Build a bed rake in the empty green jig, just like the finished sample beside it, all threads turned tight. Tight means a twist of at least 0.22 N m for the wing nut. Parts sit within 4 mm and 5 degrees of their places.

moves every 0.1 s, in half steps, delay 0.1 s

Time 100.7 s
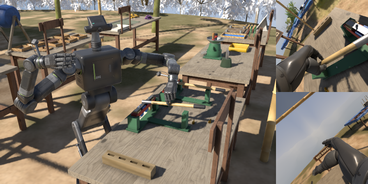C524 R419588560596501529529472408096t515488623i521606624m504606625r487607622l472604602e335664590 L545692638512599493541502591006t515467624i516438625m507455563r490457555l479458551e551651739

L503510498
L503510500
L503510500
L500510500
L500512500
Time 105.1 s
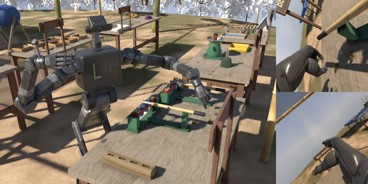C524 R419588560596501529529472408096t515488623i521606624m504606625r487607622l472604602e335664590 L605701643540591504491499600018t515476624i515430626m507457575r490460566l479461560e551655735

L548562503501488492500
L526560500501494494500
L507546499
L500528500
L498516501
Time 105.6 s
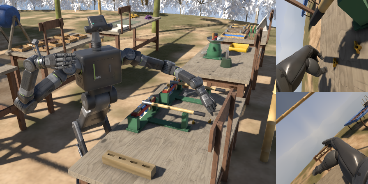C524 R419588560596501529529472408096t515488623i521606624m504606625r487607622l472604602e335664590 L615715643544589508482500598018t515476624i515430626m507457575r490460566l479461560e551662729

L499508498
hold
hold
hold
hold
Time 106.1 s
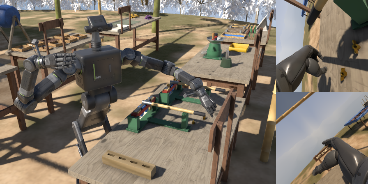C524 R419588560596501529529472408096t515488623i521606624m504606625r487607622l472604602e335664590 L615717643544589508482500598018t515476624i515430626m507457575r490460566l479461560e550663729

L491504515500498500500
L485512529
L481524538500498500500
L483532533497498500500
L489542521e495500516
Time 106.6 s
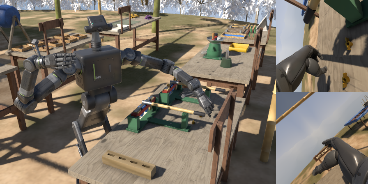C524 R419588560596501529529472408096t515488623i521606624m504606625r487607622l472604602e335664590 L612720649545589509481500598018t515476624i515430626m507457575r490460566l479461560e550662734

L495546509500498500500t500496500i500503500
L498538501t500494500i500506500
L499528498i500506500
L500514500t500496500i500506500
Lt500496500i500506500
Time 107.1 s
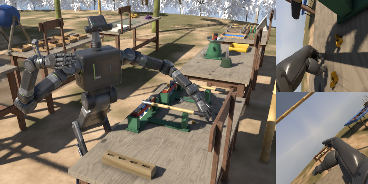C524 R419588560596501529529472408096t515488623i521606624m504606625r487607622l472604602e335664590 L611729650544589509480500598009t515470624i515436626m507457575r490460566l479461560e548664735

Li501506500
Lt500496500i501506500
Lt500496500i501506500
Lt500496500i501506500
Lt500496500i501505499
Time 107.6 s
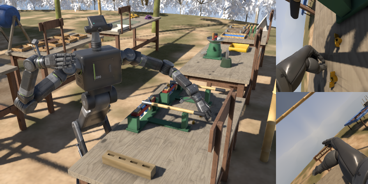C524 R419588560596501529529472408096t515488623i521606624m504606625r487607622l472604602e335664590 L611730651544589509480500598000t515465624i516445626m507457575r490460566l479461560e548665735

Lt500496500
Lt500495500
Lt500504500i499491500
Lt500511500i498486500
L502490499t500515500i498484500
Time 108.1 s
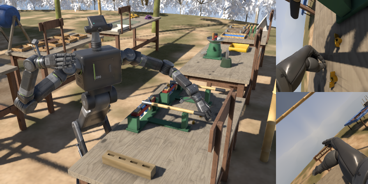C524 R419588560596501529529472408096t515488623i521606624m504606625r487607622l472604602e335664590 L611730651544589509480500598000t515463625i517444625m507457575r490460566l479461560e548665735

L502472499
L500456500
L500446500
L499452498
L500462500
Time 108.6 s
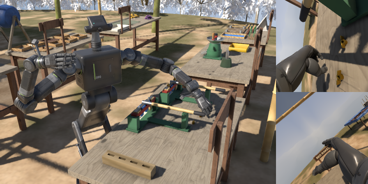C524 R419588560596501529529472408096t515488623i521606624m504606625r487607622l472604602e335664590 L611721650545589509480500598018t515476625i515431625m507457575r490460566l479461560e549661736

L500476500
L500484500
L499492498
L500496500
hold
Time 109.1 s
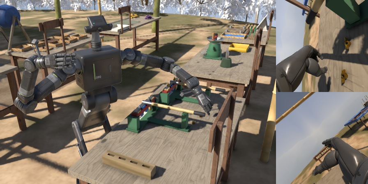C524 R419588560596501529529472408096t515488623i521606624m504606625r487607622l472604602e335664590 L611717650544589509480500598018t515476625i515431625m507457575r490460566l479461560e550659737

hold
L482494494499496506500
L465488487499490511500
L446482479495486516500
L435478475495482519500
L425478472494478522500
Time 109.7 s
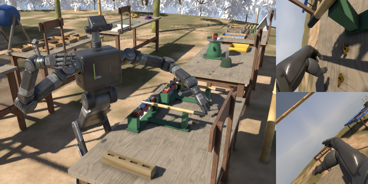C524 R419588560596501529529472408096t515488623i521606624m504606625r487607622l472604602e335664590 L605715648538592510475500597018t515476625i515431625m507457575r490460566l479461560e550659737

L425482472493478523500
L438502475493482521500
L455522482497488515500
L475530491499494508500
L490526497
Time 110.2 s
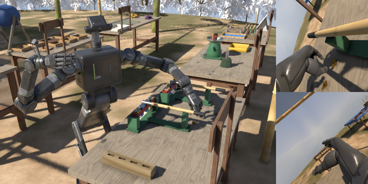C524 R419588560596501529529472408096t515488623i521606624m504606625r487607622l472604602e335664590 L588714642520598509459500591018t515476625i515431625m507457575r490460566l479461560e549662735

L500518500
L501510502
L501504502
hold
hold
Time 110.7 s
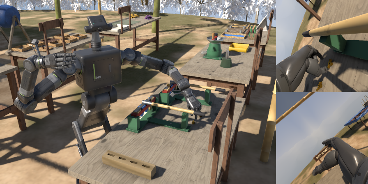C524 R419588560596501529529472408096t515488623i521606624m504606625r487607622l472604602e335664590 L587719641518598509458499591018t515476625i515431625m507457575r490460566l479461560e549664735

L500516500499498498500
L500532500
L500544500
L500542500t500496500i500503500
L501536502t500494500i500505500
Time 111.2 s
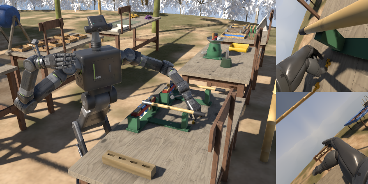C524 R419588560596501529529472408096t515488623i521606624m504606625r487607622l472604602e335664590 L587724641519598509458500591018t515476625i515431625m507457575r490460566l479461560e548666734

L500526500t500494500i500505500
L500512500t500495500i500505500
Lt500495500i501505500
Lt500495500i501506500
Lt500499499i500502499
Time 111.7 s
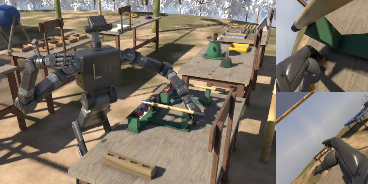C524 R419588560596501529529472408096t515488623i521606624m504606625r487607622l472604602e335664590 L587730642519598509458500591007t515469625i515437626m507457575r490460566l479461560e547668734

Lt501494498i501506498m500500499r500500499l500500499
Lt501489496i501510496m500500497r500500497l500500497
Lt502486496i502512496l501500497
Lm500500497r500500497
Lm500500497r500500497l501499498
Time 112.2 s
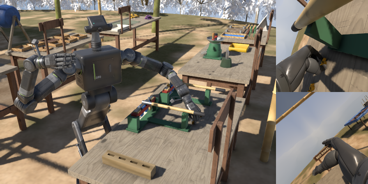C524 R419588560596501529529472408096t515488623i521606624m504606625r487607622l472604602e335664590 L587730642519598509458500591004t515467624i516440625m507456572r490460564l479461557e547668734

L500488500m500500497l500500498
L500470500m500500497r500500497l500500498
L500444500m500500497r500500497l500500498
L500424500e513464507
L500408500m500500497r500499498l500499498
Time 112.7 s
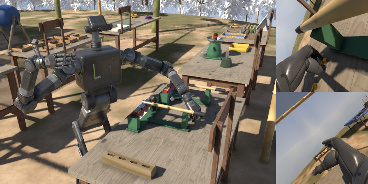C524 R419588560596501529529472408096t515488623i521606624m504606625r487607622l472604602e335664590 L587725642519598509458500591004t515467624i516440625m507456568r491460560l479460554e548666734

L500400500
L500394500m500500497r499499498l500499498
L500396500
L499404498
L500418500m500499499r500498499l500499500
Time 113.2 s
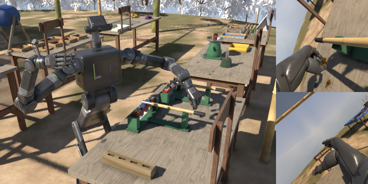C524 R419588560596501529529472408096t515488623i521606624m504606625r487607622l472604602e335664590 L587700642519598509458500591004t515467624i516440625m507456564r490459557l478459551e551657736

L502436499
L502456499
L500474500
hold
L500496500
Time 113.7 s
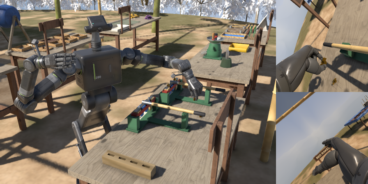C524 R419588560596501529529472408096t515488623i521606624m504606625r487607622l472604602e335664590 L587685642519598509458500591004t515467624i516440625m507455563r490457556l478458551e552654734

hold
hold
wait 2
B496505500
B489513500
B481522500
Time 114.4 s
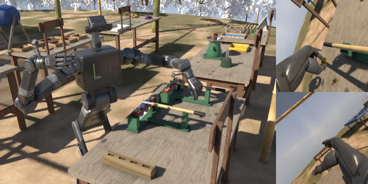C524 R419588560596501529529472408096t515488623i521606624m504606625r487607622l472604602e335664590 L587685642519598509458500591004t515467624i516440625m507455563r490457556l478458551e552654735

B474530500
B468537500
B463542500
B460547500
B458549499
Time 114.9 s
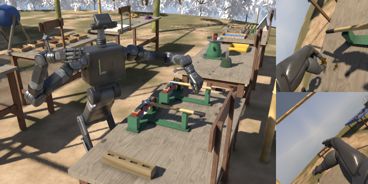C524 R426588585596501529529471409096t515488623i521606624m504606625r487607622l472604602e341664612 L594685667519598509458500591004t515467624i516440625m507455563r490457556l478458551e558653757

Lt503488496 B458550499
B457549500
B460546500
B464542500
B469536500
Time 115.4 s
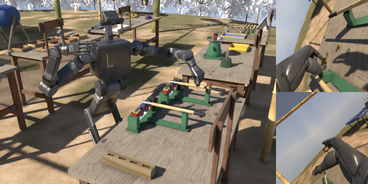C524 R435588619596502529528471408096t515488623i521606624m504606625r487607622l472604602e350664646 L602685701519598509458500591004t516467624i516440625m507455563r490457556l478458551e567654790

B475529500
B482521500
B490512500
hold
hold
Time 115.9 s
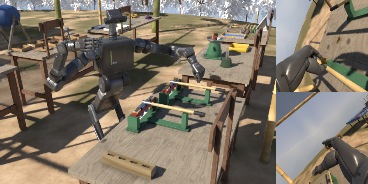C524 R439587635596502529528471408096t515488623i521606624m504606625r487607622l472604602e355664664 L607685716519598508458500591004t516467624i516440625m507455563r490457556l478458551e572654808

hold
hold
hold
hold
hold
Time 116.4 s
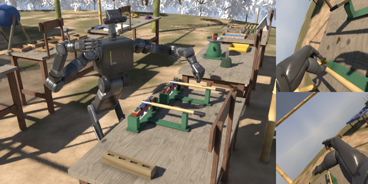C524 R439588633596501529528472408096t515488623i521606624m504606625r487607622l472604602e355664663 L606685715519598509458500591004t516467624i516440625m507455563r490457556l478458551e572654808

hold
hold
L480496488
L459494473
L435494459
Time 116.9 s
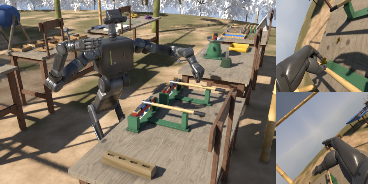C524 R439588634596501529528472408096t515488623i521606624m504606625r487607622l472604602e355664663 L604685713519598509458500591004t516467624i516440625m507455563r490457556l478458551e572654807

L421492450500502503500
L410490443
L405490440
L404490438
L404490438500502503500
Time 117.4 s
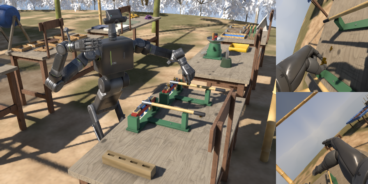C524 R439588633596501529528472408096t515488623i521606624m504606625r487607622l472604602e355664663 L583683700518598508459500591004t516467624i516440625m507455563r490457556l478458551e573660794

L404490438
L405490440
L405490440500500503500
L405490440500502503500
L403490441e471502404
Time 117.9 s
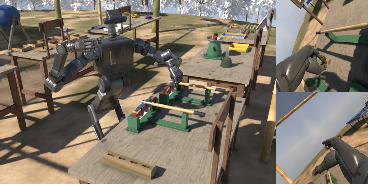C524 R438588633596501529528472408096t515488623i521606624m504606625r487607622l472604602e355664663 L559681684516598508459499591004t516467624i516440625m507455563r490457556l478458551e570666771

L405490440
L405490440500500503500
L406490441500502503500
L405490442
L405490442498502501500
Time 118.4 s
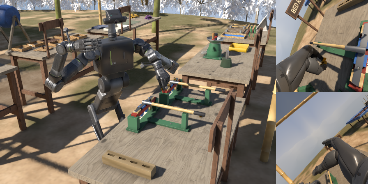C524 R438588633596501529528472408096t515488623i521606624m504606625r487607622l472604602e355664663 L534679668515599508461499592004t516467624i516440625m507455563r490457556l478458551e560667746

L406490441e441482421
L407490443500500503500e451458427
L407490443500502503500e459436431
L407494443e458428436
L417508448e457438448
